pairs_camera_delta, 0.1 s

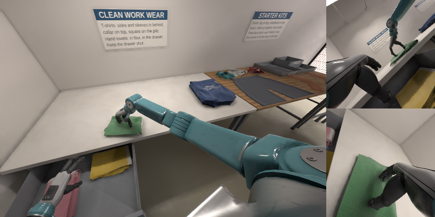R -242 95 692, 0 76 65, -90 -28 33, 69, tips 15 4 125, 21 87 125, 4 88 125. L -372 281 487, -1 8 100, 1 100 -8, 90, tips 15 6 125, 21 -99 125, 4 -99 125. Base. Head -30 40. Camera 1365, 0 -77 -64

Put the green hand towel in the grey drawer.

R: position x=-20 y=+10 z=-9 rotation rx=+0.0 ry=-2.7 rz=-2.3 grip=-16 thumb thumb_x=+1 thumb_y=+11 thumb_z=+0 index index_x=+0 index_y=-8 index_z=+0 middle middle_x=+0 middle_y=-4 middle_z=-1 | L: position x=-1 y=-1 z=+1 rotation rx=+1.0 ry=-0.4 rz=-0.3 grip=-1 thumb thumb_x=+0 thumb_y=+0 thumb_z=+0 index index_x=+0 index_y=+0 index_z=+0 middle middle_x=+0 middle_y=+0 middle_z=+0 | base forward=+0 left=+0 turn_left=+0.0
